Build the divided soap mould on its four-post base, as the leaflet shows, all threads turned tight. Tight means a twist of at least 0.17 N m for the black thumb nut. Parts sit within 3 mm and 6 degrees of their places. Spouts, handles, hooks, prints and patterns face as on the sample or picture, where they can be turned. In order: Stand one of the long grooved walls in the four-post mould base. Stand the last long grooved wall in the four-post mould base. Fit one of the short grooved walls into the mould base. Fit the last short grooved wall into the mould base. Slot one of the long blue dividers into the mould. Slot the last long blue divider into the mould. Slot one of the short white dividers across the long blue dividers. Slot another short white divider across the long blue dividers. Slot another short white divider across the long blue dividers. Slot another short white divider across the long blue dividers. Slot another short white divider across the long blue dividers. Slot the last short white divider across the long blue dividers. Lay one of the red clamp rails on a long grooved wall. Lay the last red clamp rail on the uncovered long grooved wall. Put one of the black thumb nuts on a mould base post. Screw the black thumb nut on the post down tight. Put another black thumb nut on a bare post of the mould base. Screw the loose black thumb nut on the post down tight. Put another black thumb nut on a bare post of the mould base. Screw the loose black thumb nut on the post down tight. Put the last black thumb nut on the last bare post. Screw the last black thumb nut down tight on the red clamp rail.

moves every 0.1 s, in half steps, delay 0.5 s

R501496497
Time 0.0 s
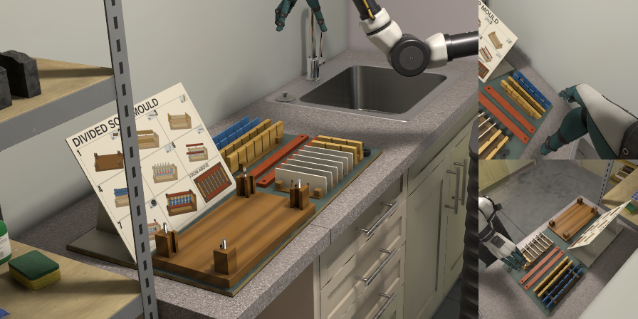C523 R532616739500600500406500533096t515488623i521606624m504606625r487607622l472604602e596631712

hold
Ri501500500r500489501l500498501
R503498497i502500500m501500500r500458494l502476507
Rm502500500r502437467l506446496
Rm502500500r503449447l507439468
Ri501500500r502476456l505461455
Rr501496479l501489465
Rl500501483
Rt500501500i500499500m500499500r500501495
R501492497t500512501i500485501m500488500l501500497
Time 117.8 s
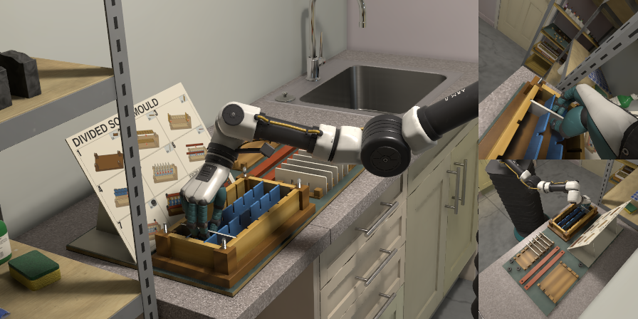C523 R473684592495600493442491419013t515533624i523561625m506561625r490541562l479540555e563643595

Rr500500501
hold
R504490498l501499501
R504478498
R509468505500498500500
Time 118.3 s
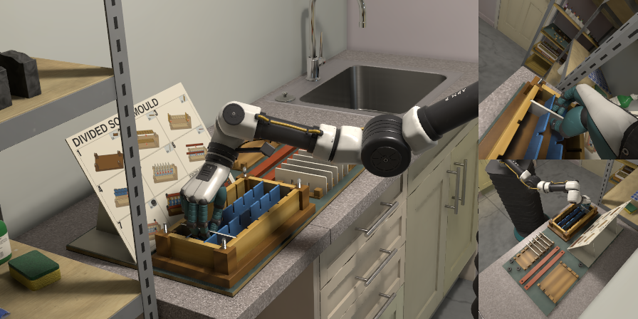C523 R473684593495600493442491419013t515533624i523561625m506561625r490540565l478540558e563643595

R519462513502494499500
R536462530502488499500
R555464550502482499500
R569472570504478498500
R573482579504476498500
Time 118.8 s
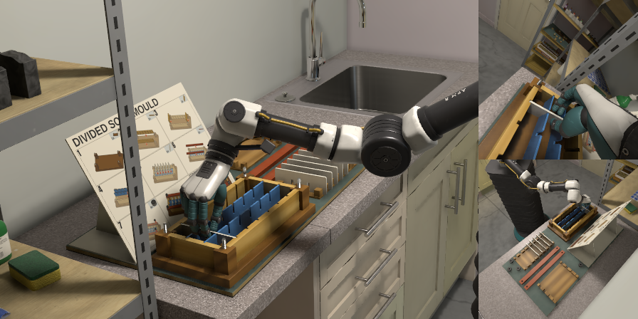C523 R473683593495600493442491419013t515533624i523561625m506561625r490540566l479539559e563643595

R570492578503476497500
R568494577503478497500
R557494562501482497500
R543492546502488499500
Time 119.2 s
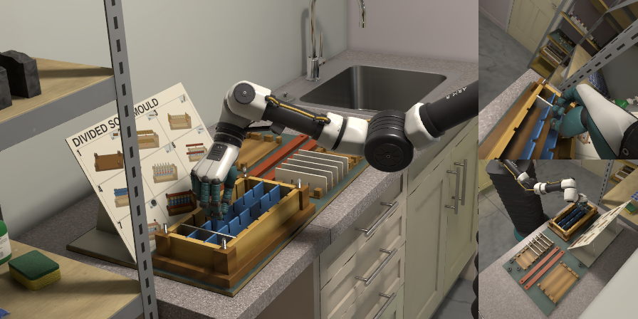C523 R481675601496600494450493414013t515533624i523561625m506561625r490540566l479539560e566643601

R524492524502494499500
hold
R504496498
R503498497500500500500
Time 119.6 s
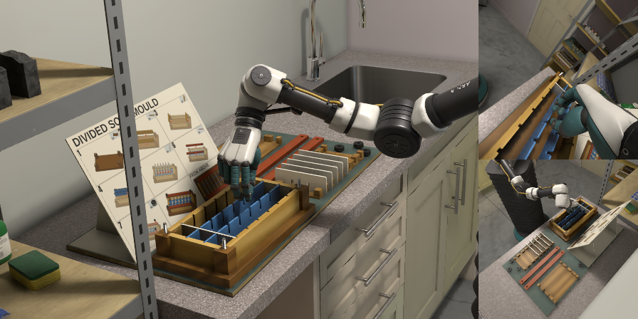C523 R494674617498600496464495407013t515533624i523561625m506561625r490540566l479539560e573642615

hold
B500499499
B502493489
B506482472
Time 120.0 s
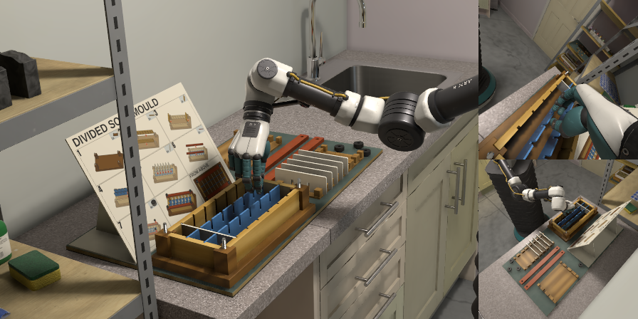C523 R499673622499600496468496405013t515533624i523561625m506561625r490540566l479539560e576640620

B509471455
B511465446
B511465445
R502496499 B510470453
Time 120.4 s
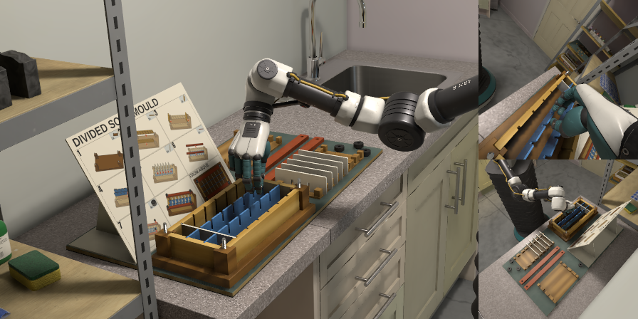C523 R499673622499600496468496405013t515533624i523561625m506561625r490540566l479539560e577640620

B506481471
hold
hold
hold
